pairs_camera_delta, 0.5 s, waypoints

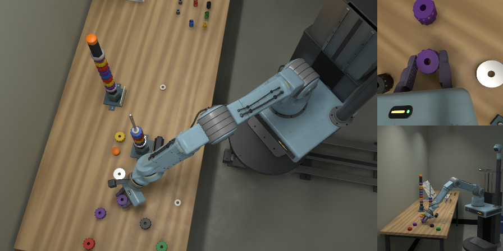R -256 260 1468, -64 59 49, -52 -80 29, 39. Base. Camera 2211, 1 -34 -94

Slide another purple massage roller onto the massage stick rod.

position x=+96 y=-116 z=-131 rotation rx=+0.1 ry=+2.1 rz=+5.3 grip=-9 | base forward=+0 left=+0 turn_left=+0.0
